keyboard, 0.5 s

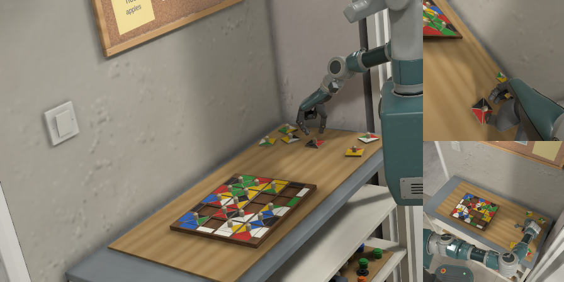R 201 801 1972, -1 100 1, -96 -1 28, 28, tips 15 25 125, 24 68 126, 6 68 125, -10 40 66, -21 39 60. Base. Camera 1691, -6 37 93, 99 16 0

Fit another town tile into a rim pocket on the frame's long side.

> a1 f25 s1 x19 thumb 0 10 0 index -1 -11 0 middle 0 -7 -1
